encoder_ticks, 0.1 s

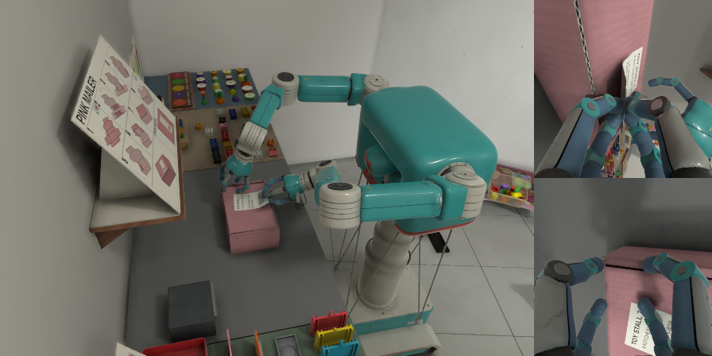R joints 94 32 -78 78 73 -84 -69, 591 -98 885, 35 -12 -93, -65 68 -33, 54, tips 0 -35 123, 35 0 123, 0 33 123, -35 0 123. L joints 97 24 -98 116 21 -87 -12, 486 -24 884, 88 -20 -44, 44 71 55, 2, tips 0 8 122, 7 0 121, 0 -7 122, -7 0 122. Torso joints 346. Base. Camera 659 878 1721, -15 -75 -64, -98 19 0
3115,2412,1158,2931,2884,1093,1260,54,0,-35,123,35,0,123,0,33,123,-35,0,123,3157,2317,936,3363,2288,1057,1906,2,0,8,122,7,0,121,0,-7,122,-7,0,122,346,0,0,2048

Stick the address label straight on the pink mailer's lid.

3111,2409,1152,2929,2879,1095,1261,62,0,-35,123,35,0,123,0,41,125,-35,0,123,3162,2328,948,3363,2305,1070,1897,0,0,4,120,0,0,117,0,2,116,0,1,118,346,0,0,2048
